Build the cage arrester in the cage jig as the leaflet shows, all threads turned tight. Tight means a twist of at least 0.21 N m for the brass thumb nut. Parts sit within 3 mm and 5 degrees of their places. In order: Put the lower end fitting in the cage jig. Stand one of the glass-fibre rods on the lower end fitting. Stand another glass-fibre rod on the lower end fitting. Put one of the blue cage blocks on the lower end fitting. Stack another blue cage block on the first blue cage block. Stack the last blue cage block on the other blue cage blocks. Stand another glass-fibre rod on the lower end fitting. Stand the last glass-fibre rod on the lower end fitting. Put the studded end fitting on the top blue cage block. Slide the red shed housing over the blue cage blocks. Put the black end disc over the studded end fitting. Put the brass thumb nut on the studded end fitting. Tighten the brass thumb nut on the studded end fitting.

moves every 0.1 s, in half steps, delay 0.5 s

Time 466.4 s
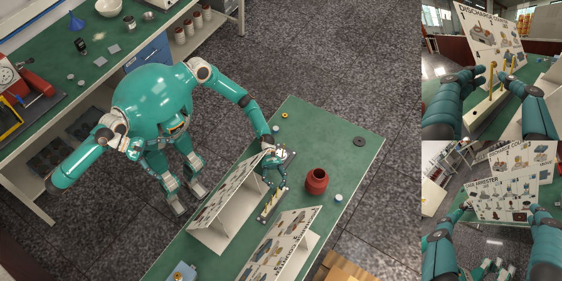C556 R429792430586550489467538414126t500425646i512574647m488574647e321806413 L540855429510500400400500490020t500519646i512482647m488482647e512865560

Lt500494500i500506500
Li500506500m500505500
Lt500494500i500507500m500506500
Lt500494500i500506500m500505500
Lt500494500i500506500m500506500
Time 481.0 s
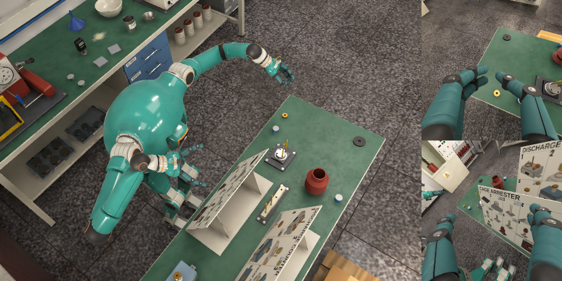C556 R462792420584550522502538408126t500425646i512574647m488574647e369806364 L565822549573564478470500404012t500515645i512486646m488486647e486828612

hold
hold
hold
hold
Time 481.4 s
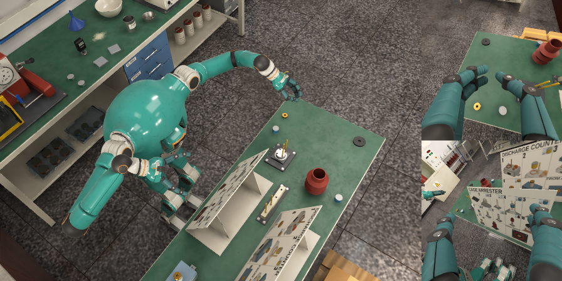C556 R449792412586550510489538408126t500425646i512574647m488574647e349806370 L569822526570564468457501410012t500515645i512486646m488486647e500828599

R500504494t500501500i500499500m500499500
R502518472498498507500t500509500i500491500m500491500
R503536445496496514500t500512500i500488500m500488500
R503548424494494518500t500511500i500489500m500489500
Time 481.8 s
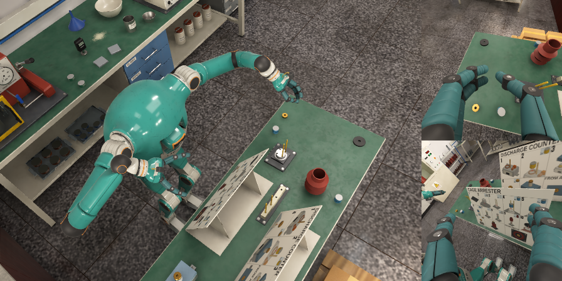C556 R449792412586550510488538408126t500425646i512574647m488574647e348806370 L569822525569564467457500410012t500515645i512486646m488486647e501828599

R502552414493494519500t500508499i500490499m500490499
R503554408491494521500t500507500i500489500m500489500
R503554408490494522500t500506500i500489500m500489500
R503552408491494523500t500506500i500488500m500488500
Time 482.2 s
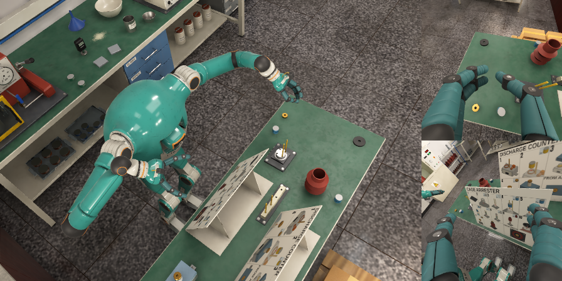C556 R449793409585552510488537408126t500427646i512571647m488571647e348807370 L569822525569564467457500410012t500515645i512486646m488486647e501828599

R504550407493496522500t500507500i500489500m500489500
R504548407491496521500t500507500i500489500m500489500
R504546404490496522500t500508500i500495500m500495500
R506544405491498523500t500509500i500495500m500495500
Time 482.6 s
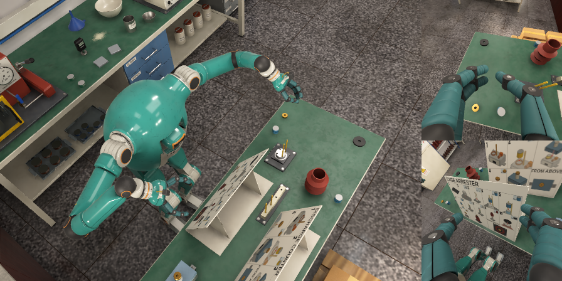C556 R449804391576564511488531406099t500440646i512557647m488557647e347814370 L569822525569564467457500410012t500515645i512486646m488486647e501828599

R505544408493498522500t500509500i500496500m500496500
R505550408491498521500t500509500i500496500m500496500
R507556410491498521500t500501500i500496500m500496500
R505560414491498523500t500513498i500487498m500487498
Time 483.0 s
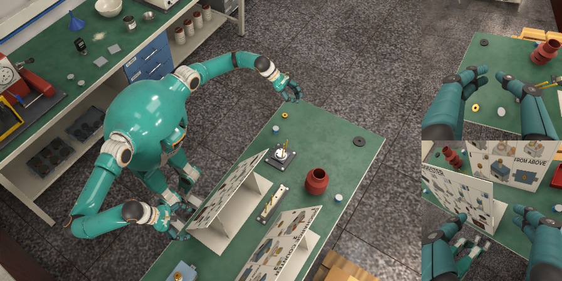C556 R450816370564576510487523404079t500448646i512544647m488544647e348811370 L569822525569564467457500410012t500515645i512486646m488486647e501828599

R506564418491498523500t500504499i500497499m500497499
R506570421491500523500t500516497i500490498m500490498
R505570427491500521500t500497501i500506501m500506501
R505568432493500519500t500496501
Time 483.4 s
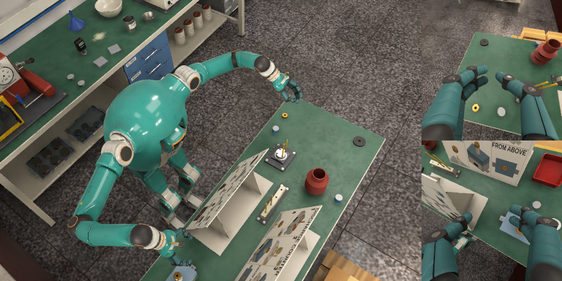C556 R451826349551586507486516402064t500458646i512539647m488539647e356807367 L569822525569564467457500410012t500515645i512486646m488486647e501828599

R506566442493500517500
R507558457493500514500
R507552468495500510500
R506540482
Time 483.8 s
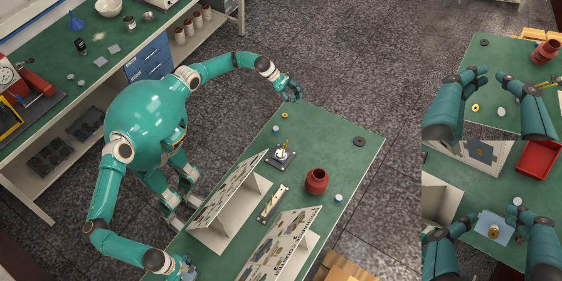C556 R451840331535594502486508401048t500466645i512531646m488531646e370810365 L569822525569564467457500410012t500515645i512486646m488486647e501828599

R505530490497502503500
R502518496
hold
hold
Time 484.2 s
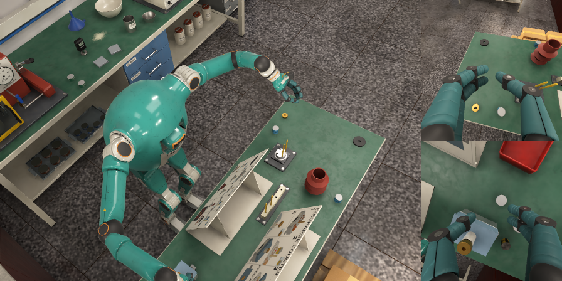C556 R452854318523597499486502401056t500463646i512536647m488536647e382814365 L569822525569564467457500410012t500515645i512486646m488486647e501828599

hold
hold
hold
hold
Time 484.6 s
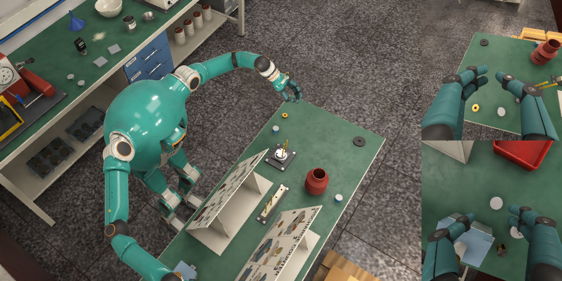C556 R453861315520598497485500401057t500462646i512537647m488537647e386816365 L569822525569564467457500410012t500515645i512486646m488486647e501828599

R506522492t500501500i500499500m500499500
R511546485500498500500t500505499i500496499m500496499
R514556485t500503500i500497500m500497500
R512552490t500503500
R510544496499500498500t500507499i500495499m500495499
R507534499t500502500i500498500m500498500
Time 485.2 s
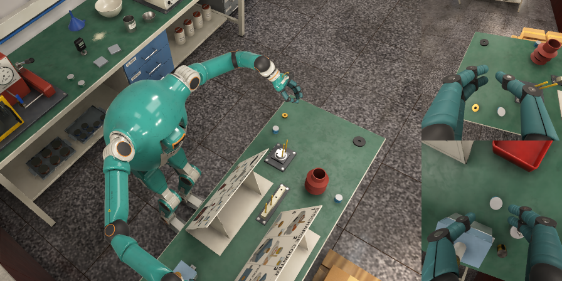C556 R453861315520598497485500401057t500462646i512537647m488537647e386816365 L569822525569564467457500410012t500515645i512486646m488486647e501828599

R503518497t500506499i500495499m500495499
R500506500t500498501i500501501m500501501
R500500500
Rt500503501i500497501m500497501
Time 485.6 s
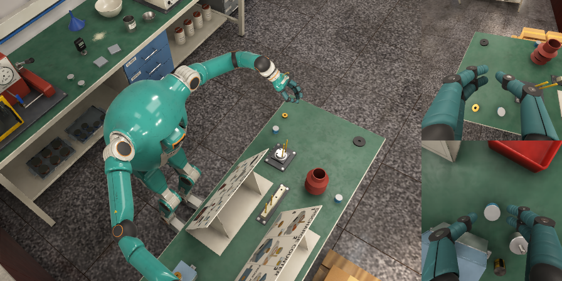C556 R456872312520598497486500401051t500466645i512534647m488534647e391819367 L569822525569564467457500410012t500515645i512486646m488486647e501828599

Ri500495500m500495500
Rt500505500
Rt500506500i500494500m500494500
Rt500506500i500495500m500495500
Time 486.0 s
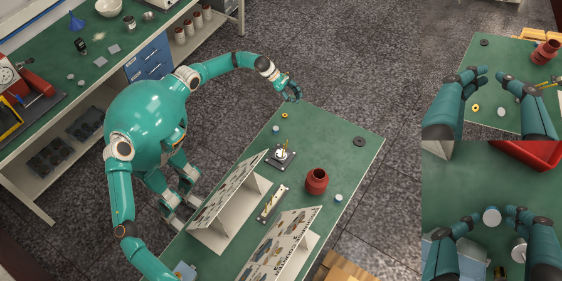C556 R457876312521598497486500401044t500470645i512531646m488531646e392821367 L569822525569564467457500410012t500515645i512486646m488486647e501828599

Ri500495500m500495500
Ri500495500m500495500
Rt500500499i500495500m500495500
Ri500495500m500498500
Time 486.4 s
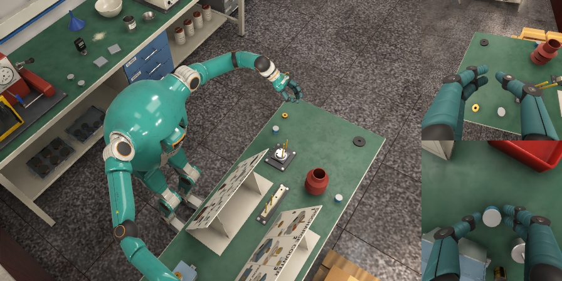C556 R457876311521598497486500401037t500473646i512527647m488527647e392821367 L569822525569564467457500410012t500515645i512486646m488486647e501828599

Ri500495500m500500499
Rt500502499i500499499m500498499
Rt500507499i500497499m500495499
Rt500508498i500497498m500494499
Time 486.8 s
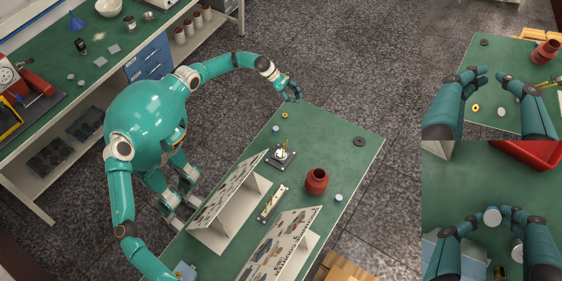C556 R457876312521598497486500401027t500477646i512521647m488522647e392821367 L569822525569564467457500410012t500515645i512486646m488486647e501828599

Rt500508498i500495498
Rm500493498
hold
hold
R500478500
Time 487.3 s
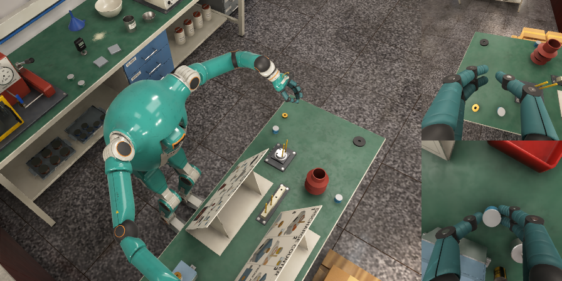C556 R457876311521598497486500401026t500477645i512519647m488521646e392821367 L569822525569564467457500410012t500515645i512486646m488486647e501828599

R498454501
R491432505e483480493
R484420512t500509498i500494499m500493498
R473414518t500510497i500493498m500492497
R467412520t500511497m500491497
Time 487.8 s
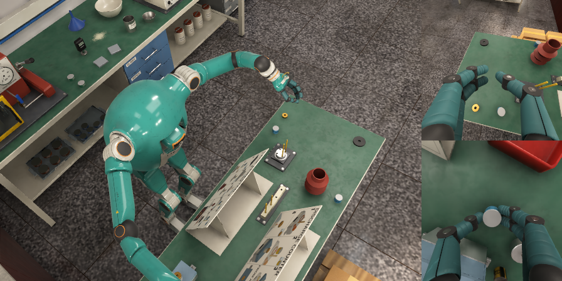C556 R457876311521598497486500401024t500478645i512519646m488520647e392821367 L569822525569564467457500410012t500515645i512486646m488486647e501828599

R464414523
R467416523
R470422520
R473428518
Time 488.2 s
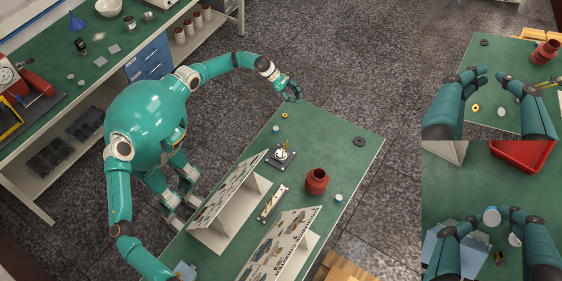C556 R455863313521598496486499401024t500478645i512519646m488520647e388817366 L569822525569564467457500410012t500515645i512486646m488486647e501828599

R476442515
R479450513
R485460510
R488470508
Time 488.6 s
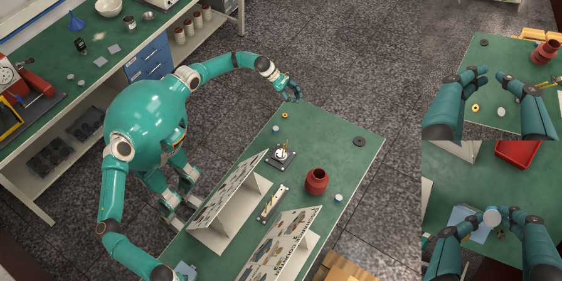C556 R448846317521598496486499401024t500478645i512519646m488520646e379809364 L569822525569564467457500410012t500515645i512486646m488486647e501828599

R494484505
hold
hold
hold
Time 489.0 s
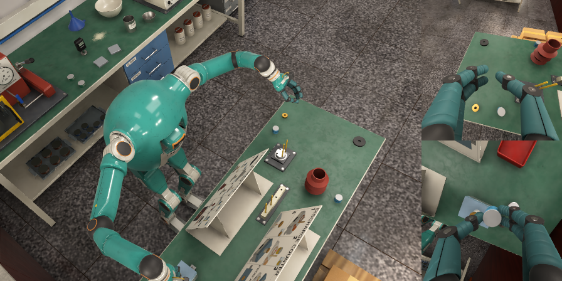C556 R442831322521598497486500401024t500478645i512519646m488520646e374803364 L569822525569564467457500410012t500515645i512486646m488486647e501828599

R504500502
R517500507500502497500
R532500515500504497500
R549500523499506496500
R567500535498508494500
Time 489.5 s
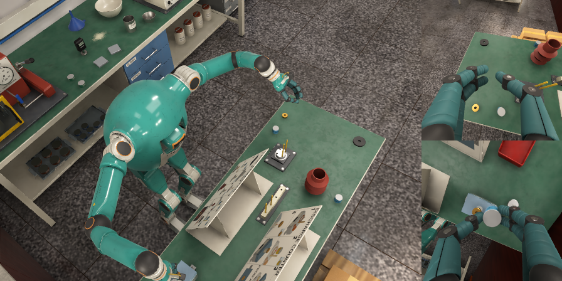C556 R440827323521598497486500401024t500478645i512519646m488520646e373802364 L569822525569564467457500410012t500515645i512486646m488486647e501828599

R583498544499510493500
R601492558499510490500e551506504
R612484575496510490500e563500506
R624474591495512488500e576498511
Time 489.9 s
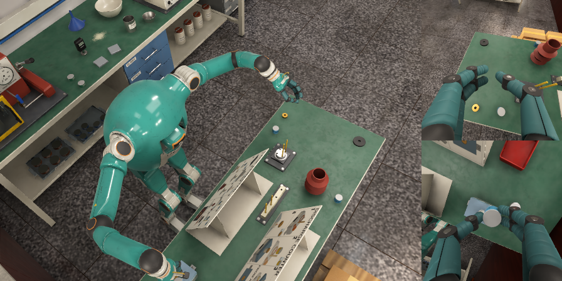C556 R445827325522597496484500401024t500479645i512519646m488520646e375802364 L569822525569564467457500410012t500515645i512486646m488486647e501828599

R634464612495512485500e592492518
R638452632496512483500e602482526
R635438650496514483500e613474540
R621432662494514484500e613462551
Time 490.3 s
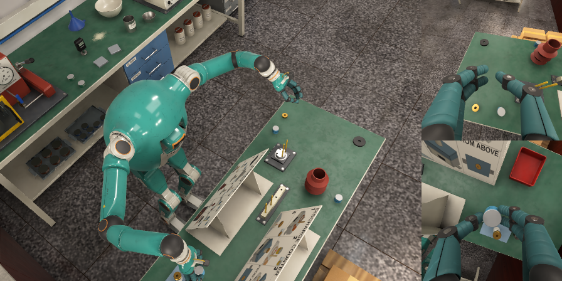C556 R462827334527596494478501403024t500479645i512519646m488520646e385804364 L569822525569564467457500410012t500515645i512486646m488486647e501828599

R608424674493514482500e610446563
R591424683493516482500e606438577
R572426681493518485500e597432591
R556428681493518485500e585426601
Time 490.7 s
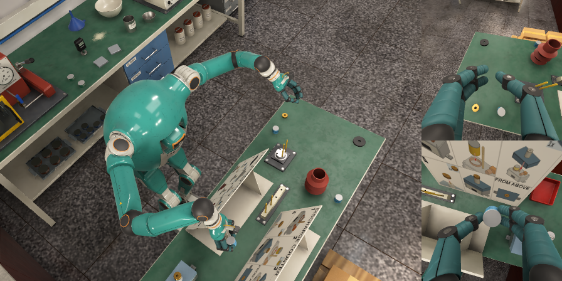C556 R490819358536593488469500405024t500479645i512519646m488520646e404802368 L569822525569564467457501410012t500515645i512486646m488486647e501828599

R540436675493518485500e573430609
R525442666494518487500e560434615
R511448657494518487500e547438618
R501458645492516488500e532444617 Le500500500
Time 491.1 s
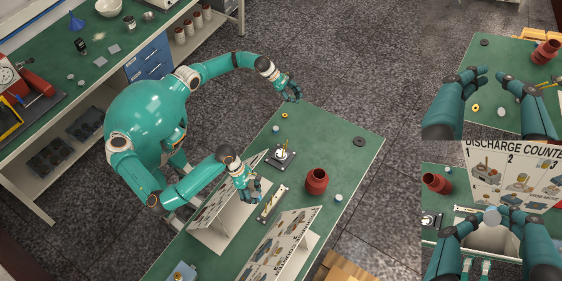C556 R516801400546586478457500410024t500479645i512519646m488520646e429791382 L569822525569564467457501410012t500515645i512486646m488486647e501828599

R495466631494514490500e523454612
R490474617493514492500e513460610
R486476607493512492500e505466604
R485486592495510494500e501480589
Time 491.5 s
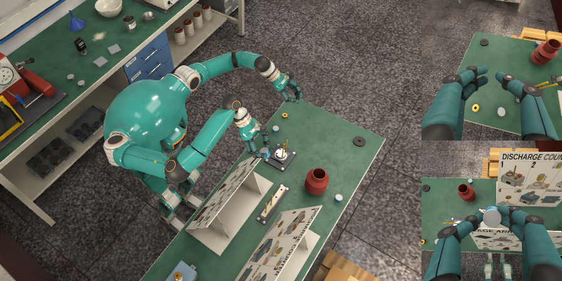C556 R524787437550580467445500417024t500479645i512518646m488520646e445776406 L569822525569564467457500410012t500515645i512486646m488486647e501828599

R484486580495508494500e495480580
R485492563496508495500e494486566
R486494551497506497500e492492552
R490498538499504498500e494496539
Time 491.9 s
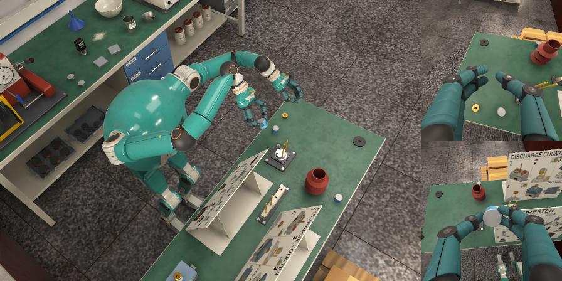C556 R523781462551575458437500423024t500479645i512518646m488520646e451765432 L569822525570564467457500410012t500515645i512486646m488486647e501828599

R494498524499502498500e495496525
R496498511e496496511
hold
hold
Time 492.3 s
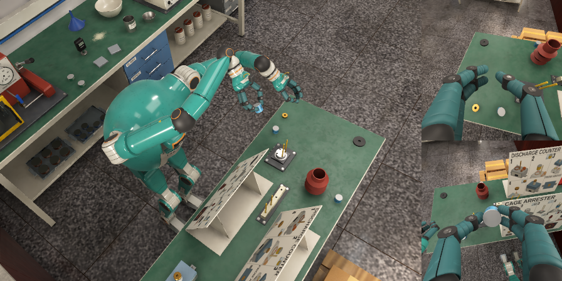C556 R519778481551571451431500428024t500479645i512518646m488520646e450761450 L569822525569564467457500410012t500515645i512486646m488486647e501828599

hold
hold
B500502500
B501507500
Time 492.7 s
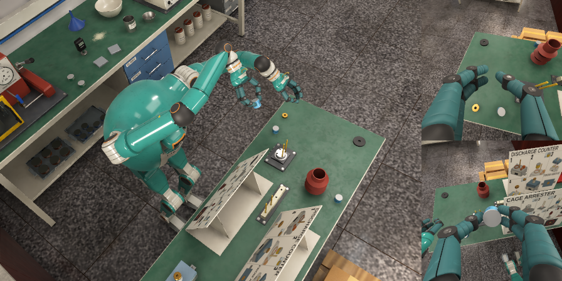C556 R518778486550570450430500429024t500479645i512518646m488520646e449760456 L569822525569564467457500410012t500515645i512486646m488486647e501828599

B501515500
B502523500
R502500506 B502528499
B502530499
B502529500
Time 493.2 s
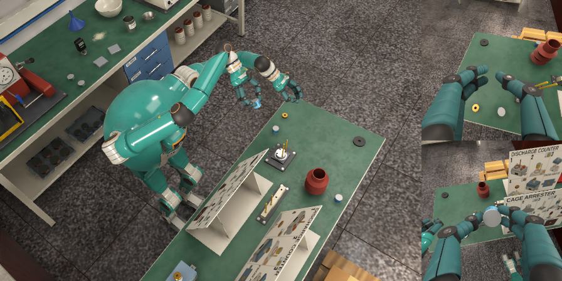C556 R518778486551570450430500429024t500479645i512518646m488520646e449760456 L569822525569564467457500410012t500515645i512486646m488486647e501828599

B502526500
B502520500
B501512499
hold
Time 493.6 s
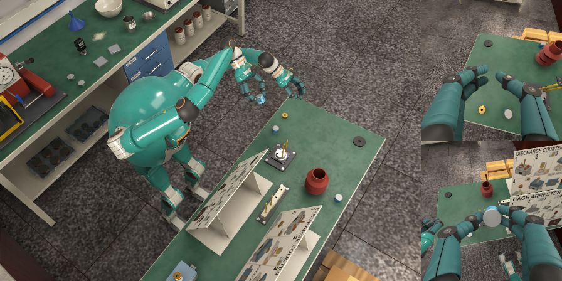C556 R524778493551570450430500429024t500479645i512518646m488520646e455760462 L575822532569564467457500410012t500515645i512486646m488486647e507828606

hold
hold
hold
hold
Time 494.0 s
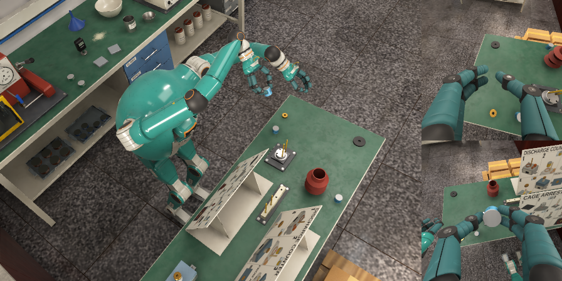C556 R531778502550570450430500429024t500479645i512518646m488520646e462760471 L582822541569564467457500410012t500515645i512486646m488486647e514828614

R501500502
hold
hold
hold
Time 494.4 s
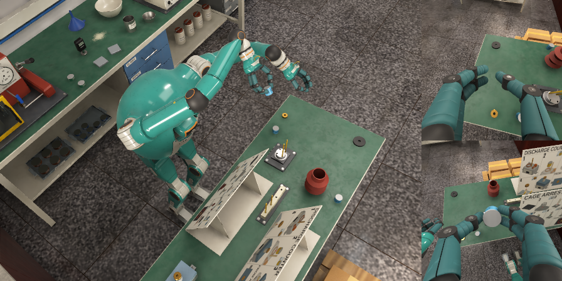C556 R531778502551570450429500429024t500479645i512519646m488520646e462760472 L582822541569564467457500410012t500515645i512486646m488486647e514828615

R503530497504500505500e504504489
R508562493509500511500e506508479
R511586488515502514500e508510472
R512596487516502515500e512520471
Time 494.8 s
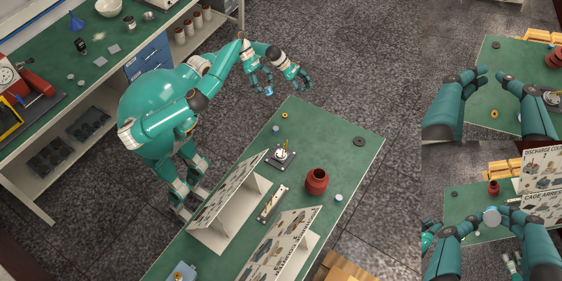C556 R531778502550570450429500429024t500479645i512518646m488520646e462760472 L583822541569564467457500410012t500515645i512486646m488486647e514828615

R514604488516500515500e521538469
R514608488517500517500
R514606488517502517500
R514608485517502517500
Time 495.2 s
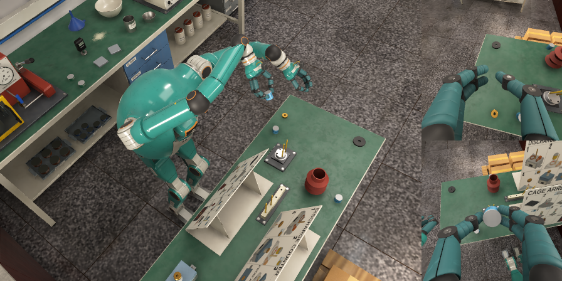C556 R532787501547575453429500429024t500479645i512519646m488520646e463761470 L583822541569564467457500410012t500515645i512486646m488486647e514828615

R514604488516500515500
R514606488517500517500
R514606488517500517500
R514604485516502515500
